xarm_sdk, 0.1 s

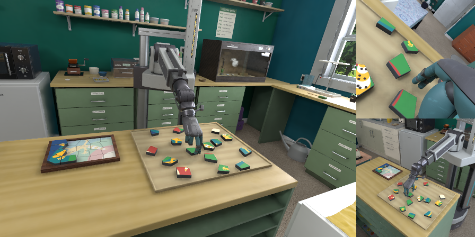R 631 218 41, -1 -1 -100, 91 41 -1, 67, tips 15 6 122, 24 88 123, 7 89 123, -9 32 78, -18 32 70. Base. Camera 1405 136 490, -92 0 -38, -4 100 9
arm.set_servo_cartesian([631.0, 217.8, 41.3, -179.5, 0.2, 114.4])
arm.set_gripper_position(611)
arm.move_thumb(15.0, 6.4, 122.2)
arm.move_index(24.0, 88.0, 123.0)
arm.move_middle(6.6, 88.7, 123.4)
arm.move_ring(-8.6, 31.7, 78.4)
arm.move_little(-17.8, 32.2, 69.9)
base.move(0.0, 0.0, 0.0)

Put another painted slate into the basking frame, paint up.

arm.set_servo_cartesian([628.6, 217.4, 27.2, -179.9, -0.1, 115.1])
arm.set_gripper_position(450)
arm.move_thumb(15.0, 16.4, 122.2)
arm.move_index(24.0, 77.0, 123.0)
arm.move_middle(6.6, 79.7, 123.4)
arm.move_ring(-8.6, 31.5, 77.8)
arm.move_little(-17.6, 32.5, 70.6)
base.move(0.1, 0.0, 0.0)
